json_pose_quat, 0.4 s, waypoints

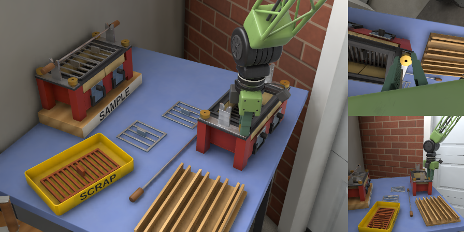R 773 -48 125, 0 0 -100, -91 42 0, 24. Base. Camera 66 416 797, 74 -29 -60, -36 -93 1
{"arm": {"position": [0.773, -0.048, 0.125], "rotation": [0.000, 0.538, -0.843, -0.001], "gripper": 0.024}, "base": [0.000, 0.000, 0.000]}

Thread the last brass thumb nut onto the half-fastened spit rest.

{"arm": {"position": [0.773, -0.049, 0.124], "rotation": [0.000, 0.233, -0.973, -0.002], "gripper": 0.000}}
